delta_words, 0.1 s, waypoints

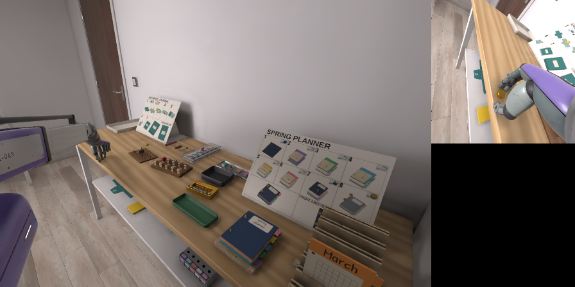R -641 502 991, 0 100 0, -12 0 99, 34, tips 15 23 122, 24 72 123, 6 72 123, -9 31 78, -18 32 70. Base. Camera 517, 0 38 92, 100 -1 0

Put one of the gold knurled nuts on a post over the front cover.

R left 1 up 1 tipaway 0 close 15t501507500i500490499m500491500r500500499l500500500 B499500500
